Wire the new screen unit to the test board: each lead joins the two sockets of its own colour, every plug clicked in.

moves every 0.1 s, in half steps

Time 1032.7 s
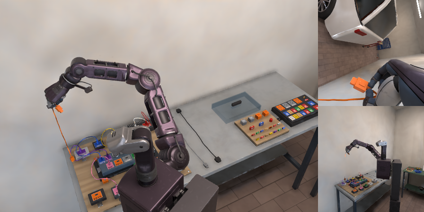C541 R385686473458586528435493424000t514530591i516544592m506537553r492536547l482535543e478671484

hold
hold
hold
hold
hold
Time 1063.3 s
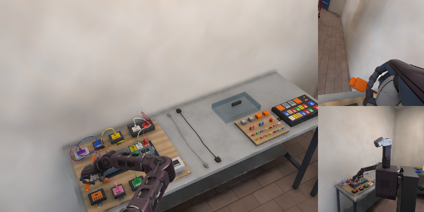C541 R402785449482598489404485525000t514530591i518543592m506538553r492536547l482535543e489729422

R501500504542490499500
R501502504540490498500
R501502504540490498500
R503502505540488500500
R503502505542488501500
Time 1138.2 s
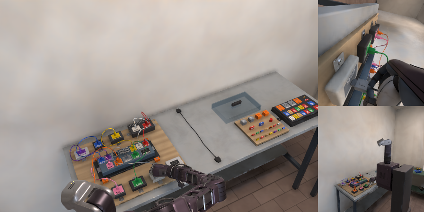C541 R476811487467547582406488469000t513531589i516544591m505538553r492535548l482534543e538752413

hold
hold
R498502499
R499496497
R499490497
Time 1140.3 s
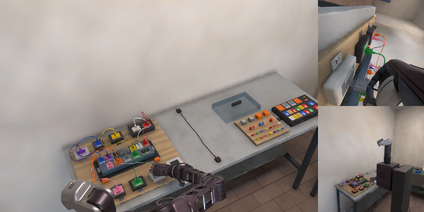C541 R477810487463546581407485466000t514531590i516544591m505538553r492535548l482534543e538752414

R503508497501502503500
R501512498
R499514497
hold
hold
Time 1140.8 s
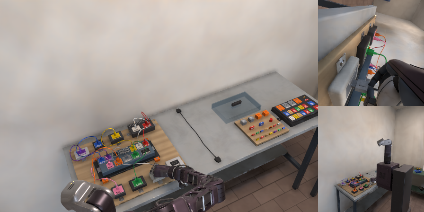C541 R477812487463545581407484466000t513531589i516544591m505538553r492535548l482534543e537754413

R500508500
hold
hold
R501502498
R499496497
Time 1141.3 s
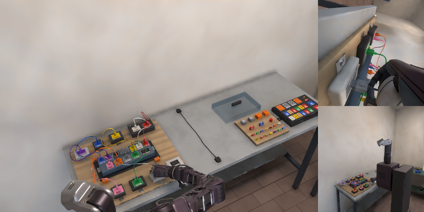C541 R477811487463545581407484466000t513531589i516544591m505538553r492535548l482534543e537753413

R499490497
R497486497
R497488497
hold
hold
hold
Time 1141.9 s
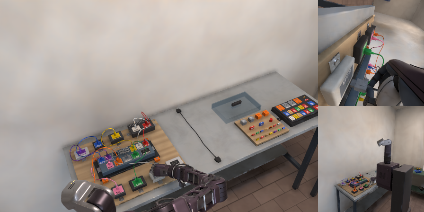C541 R477809486463545581407484466000t514531589i516544591m505538553r492535548l482534543e539752413

R495502503502498501500
R492504504504498501500
R492504504504498501500
hold
hold
hold
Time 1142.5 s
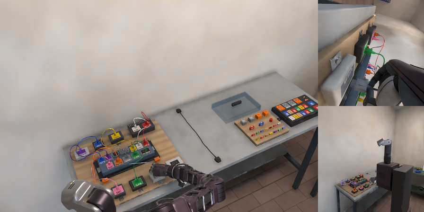C541 R476810487462543582408484465000t514531589i516544591m505538553r492535548l482534543e537753413

R499502497500502500500
R499504497500504500500
R499508497
R499510497500502500500
R500512500
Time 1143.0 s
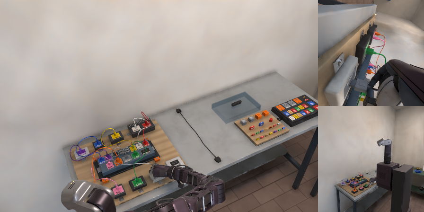C541 R476811487463543582407484467000t514531589i516544591m505538553r492535548l482534543e537754413

R500512500
hold
R501510498
hold
hold
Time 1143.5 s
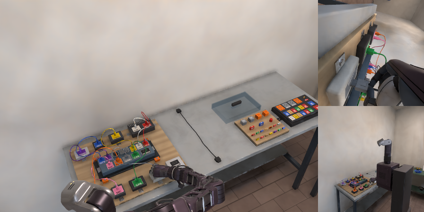C541 R476811487463543582407484467000t513531589i516544591m505538553r492535548l482534543e537755413

R498504499
R499496497
R499490497
R499486497
R496488499
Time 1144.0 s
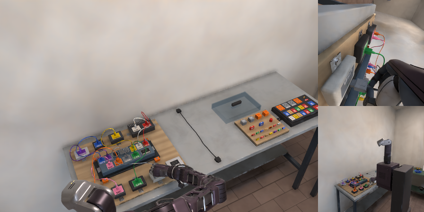C541 R476810487463544582407484467000t514531589i516544591m505538553r492535548l482534543e538753413

hold
hold
hold
R503502499500498500500
R504506499502496501500
hold
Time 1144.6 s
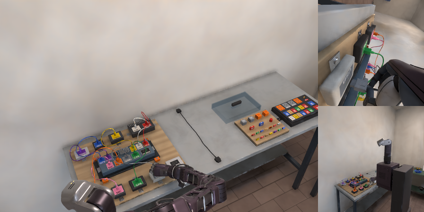C541 R476809487462543582407484466000t514531589i516544591m505538553r492535548l482534543e538753413

R501504498
hold
hold
hold
R498506499
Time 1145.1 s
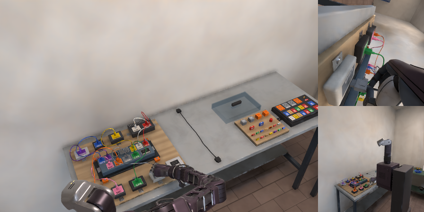C541 R477810487462543582408484465000t514531589i516544591m505538553r492535548l482534543e538753413

R498510499
R499514497
R501514498
hold
R500508500
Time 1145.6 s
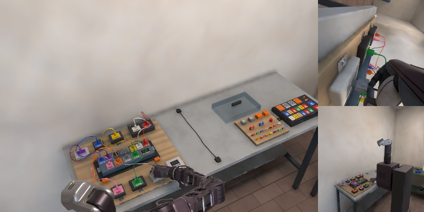C541 R477812487462542582408484465000t513531589i516544591m505538553r492535548l482534543e537755413

hold
hold
hold
R500512500
R500518500499500502500
R500524500
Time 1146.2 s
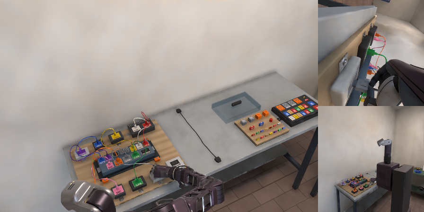C541 R477812487461542582408483465000t513531589i516544591m505538553r492535548l482534543e536755413

R501526498
R503524499498500499500
hold
R503518499
hold
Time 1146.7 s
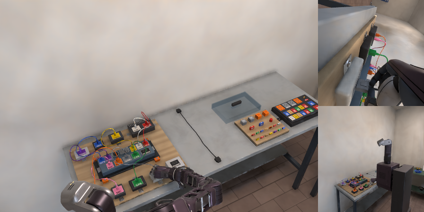C541 R477814487461542582408482465000t512532589i516545592m505538553r492535548l482534543e535757413

hold
R499508497t503509496i502489493r500501500l500501500
R497500497t503503499i501496497m500499504r500500503l500500502
Rt502497501i499504499m500498507r500499506l500501504
Rt502495501i499507500m500500506l500499504
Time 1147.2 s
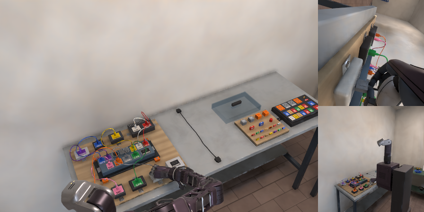C541 R477813487461543582408482465000t513531589i516546591m505536557r492535551l482534545e536756413

Rt502495501i499507500m500501504
Rm500501503r500500502
Rt502497501r500500502l500500501
Ri500500501l500500501
Rt503498501i500499500l501499502
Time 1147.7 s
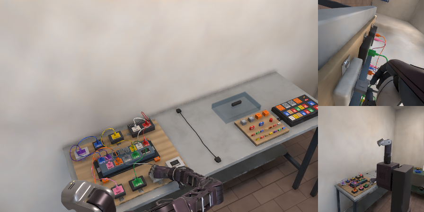C541 R476813487461542582408482465007t513526590i515553592m505537562r492534555l482533548e536756413

Rt503498502
R503496490l500500501
R513486473
R518470464t503500501
R515450465t500501500
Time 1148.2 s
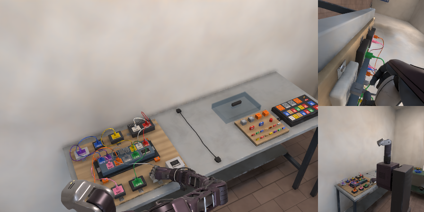C541 R478811483461543582408483465008t516524592i515552591m505537562r492534555l482533550e540753410

R509428478t499502499
R501406490t498502499
R499398497
R498408499
R499438497
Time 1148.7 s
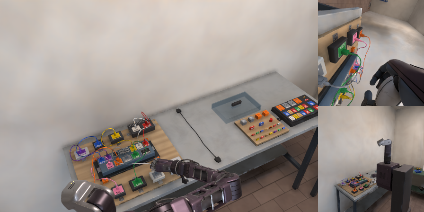C541 R480789480461543582408483465006t515526591i515552591m505537562r492534555l482533550e550738407

R498470499
R498492499
hold
hold
hold
B501498500
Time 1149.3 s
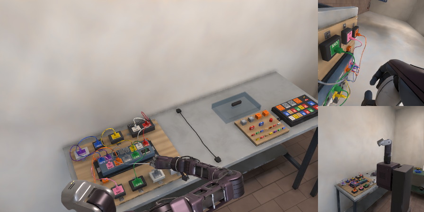C541 R480785480461542582408482465006t515526591i515552591m505537562r492534555l482533550e551735407

B502494500
B503489500
B504485500
B505481500
B506477500
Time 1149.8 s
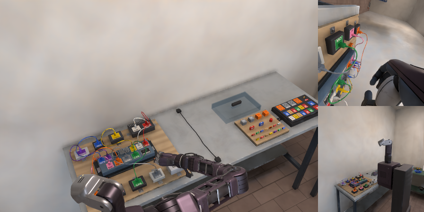C541 R486785485461542582408482465006t515526591i515552591m505537562r492534555l482533550e556736411

B508473500
B509470500
B510466500
B511463499
B512459499
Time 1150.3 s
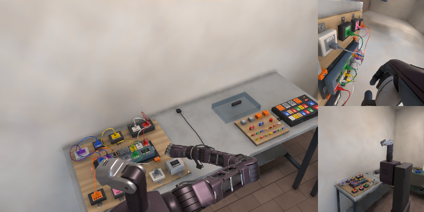C541 R498785496461542582408482465006t515526591i515552591m505537562r492534555l482533550e569736423

B512456500
B513453500
B514450500
B515447499
B516446500
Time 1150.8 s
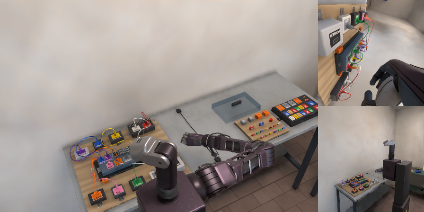C541 R521786515461542582408482465006t515526591i515552591m505537562r492534555l482533550e590736441

B517443500
B517441500
B517441499
B517439499
B518437499
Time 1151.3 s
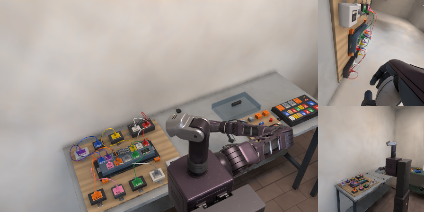C541 R547785537461542582408482466006t515526591i515552591m505537562r492534555l482533550e615736462

B518437500
B518437500
B518438500
B518438499
B518438499
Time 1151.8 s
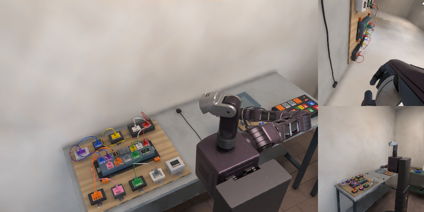C541 R574786561461542582408482466006t515526591i515552591m505537562r492534555l482533550e642736485

B518438500
B518439500
B517441499
B516442499
B516444500
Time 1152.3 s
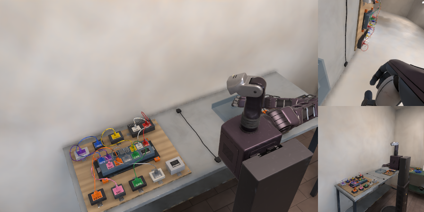C541 R600786583462542582408482466006t515526591i515552591m505537562r492534555l482533550e668736507

B515447500
B515449500
B514452500
B513455500
B512458499
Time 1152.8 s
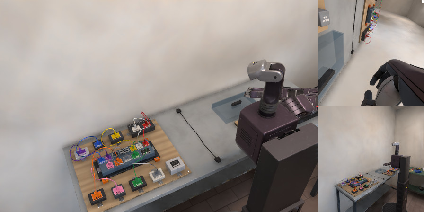C541 R620786601462542582408482466006t515526591i515552591m505537562r492534555l482533550e689736526

B511461499
B510464500
B509467500
B508472500
B507476500
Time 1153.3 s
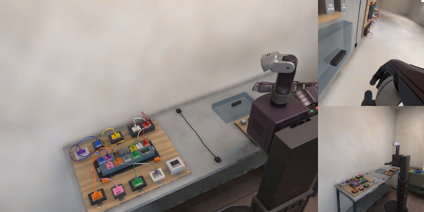C541 R635786613462542582408482466006t515526591i515552591m505537562r492534555l482533550e704736538

B506480500
B505483500
B503488500
B502492500
hold
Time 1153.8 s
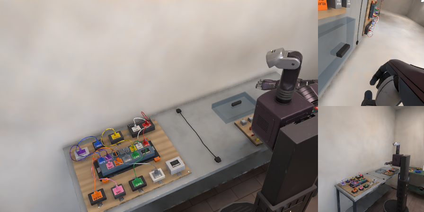C541 R640786617462542582408482466006t515526591i515552591m505537562r492534555l482533550e711736544

hold
hold
hold
R490502499497502503500
R471506499491504510500
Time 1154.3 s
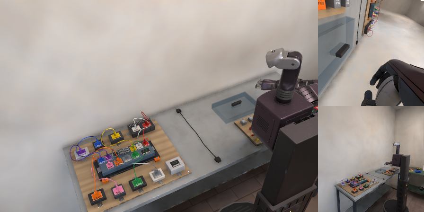C541 R639786617462543582408481467006t515526591i515552591m505537562r492534555l482533550e711736544

R444510497481506519500e480526517
R416514494471508526500e469534526
R387516487460508531500e456544532
R357516473451504535500e440550542
R331510456443498534500e425546551
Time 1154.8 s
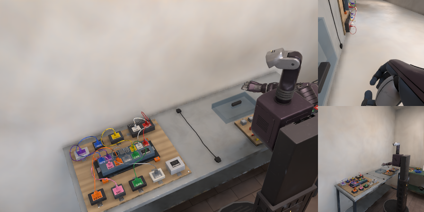C541 R614790613453556568415451483006t515526591i515552591m505537562r492534555l482533550e702745550

R306504436434490529500e407540560
R289496405426480520500e390528568
R285488372423468511500e376512571
R296478338425456499500e366492570
R320474310429448486500e357472565
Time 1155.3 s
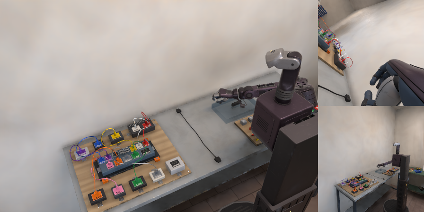C541 R563788583438577513422437500006t515526591i515552591m505537562r492534555l482533550e675751566

R357472290436442471500e355450558
R403478286446440459500e359432547
R447484292455440452500e363420534
R488492315465444447500e374416518
R518498340472450443500e389420506
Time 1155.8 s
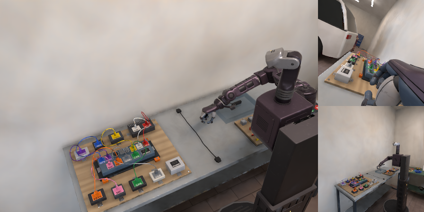C541 R548784533477587457408466480006t515526591i515552591m505537562r492534555l482533550e641735577

R537502373482458444500e404424497
R546504403489466450500e420436489
R545504433493474458500e437448486
R536504455496482467500e456462488
R525504474499490479500e470476490
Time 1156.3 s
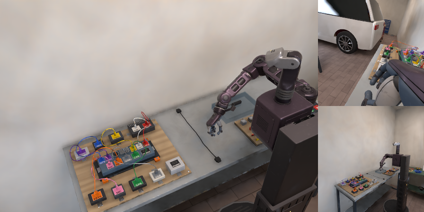C541 R559785514520584449409497459006t515526591i515552591m505537562r492534555l482533550e623720575

R513502487499496489500e485484495
Re496492499
hold
hold
R496528507t500498500i500502500e504538499
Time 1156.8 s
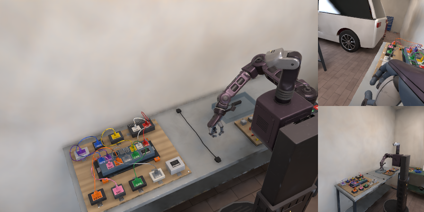C541 R560785513523583449409500458006t515526591i515552591m505537562r492534555l482533550e621718574

R494556513e507566498
R492584518e506582494
R489598520e500588485
R491606516e499590479
R495606509e496586473
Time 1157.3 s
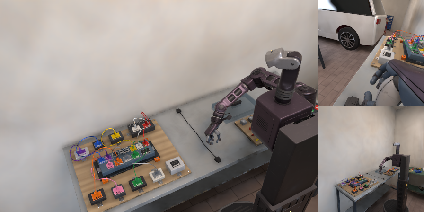C541 R558807517523583449409500458009t514524591i515554592m505537562r492534555l482533550e622737572

R499592504
R499572502
R498540499
hold
R498504499
